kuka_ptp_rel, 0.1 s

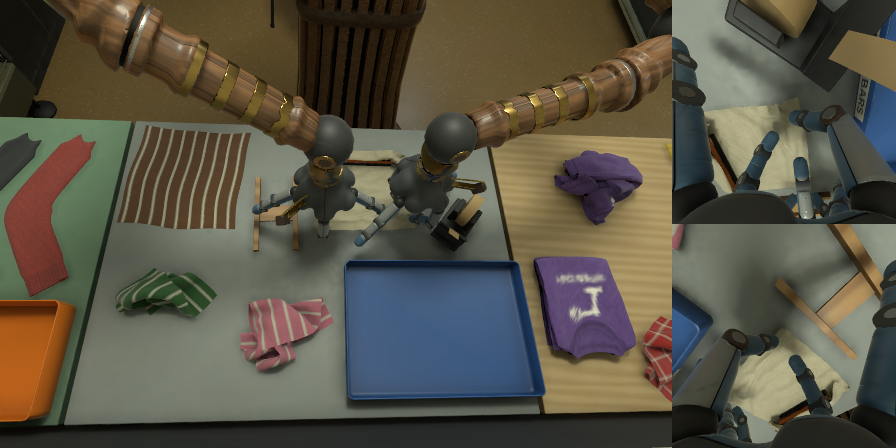R joints 30 82 -127 105 70 -57 -97, 563 -102 47, 0 0 -100, -100 0 0, 28, tips 0 -24 179, 146 0 158, 0 24 179, -146 0 158. L joints 42 62 -112 106 56 -80 -70, 546 96 47, 0 0 -100, 80 60 0, 28, tips 0 24 179, 143 0 160, 0 -24 179, -145 0 158. Torso joints 478. Base. Camera 890 -125 800, -37 7 -93, 1 100 7

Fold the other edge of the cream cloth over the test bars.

R: PTP_REL {A1 -0.13, A2 -0.44, A3 -0.17, A4 -0.58, A5 -0.21, A6 0.19, A7 -0.18}
R: GRIP(28.1)
L: PTP_REL {A1 -0.10, A2 -0.23, A3 -0.16, A4 -0.62, A5 -0.18, A6 0.38, A7 -0.29}
